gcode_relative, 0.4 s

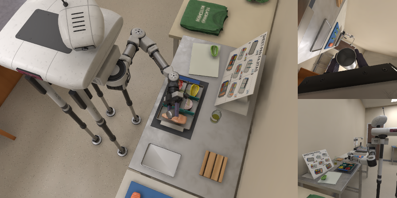R 577 -50 167, 32 -94 -5, 63 18 76, 44. Base. Camera 722 -508 1361, -23 38 -90, 93 37 -8

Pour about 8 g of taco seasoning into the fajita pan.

G91 G1 X57.4 Y-19.2 Z0.4 A17.3 B-24.7 C-10.6 S34.3
